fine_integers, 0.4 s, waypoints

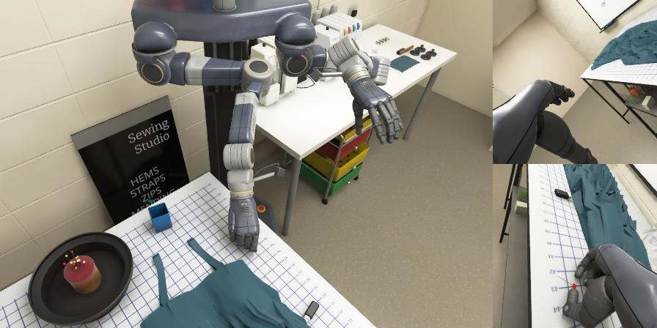R 557 3 -5, 6 0 -100, 100 -2 6, 9, tips 17 30 105, 18 64 107, 7 43 74, -10 40 66, -22 39 60. L 437 329 235, 48 16 -87, -87 -8 -49, 96, tips 15 12 123, 21 -106 124, 4 -106 125, -13 -107 122, -28 -104 102. Camera 1033 -87 777, -70 11 -71, 15 99 1
55686,310,-457,22131,21678,605,903,1733,2970,10545,1798,6415,10741,662,4332,7372,-1015,4026,6599,-2156,3860,5970,43701,32897,23504,-19987,17617,-3587,9600,1507,1197,12309,2108,-10567,12423,400,-10621,12530,-1252,-10688,12155,-2813,-10439,10221

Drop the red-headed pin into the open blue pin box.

55663,277,-843,22141,21688,579,320,1717,3407,10698,1799,6011,10835,662,4414,7329,-1020,4021,6552,-2125,3864,5985,43773,32892,23461,-19993,17625,-3580,9600,1507,1197,12309,2108,-10567,12423,400,-10621,12529,-1252,-10688,12155,-2813,-10439,10221
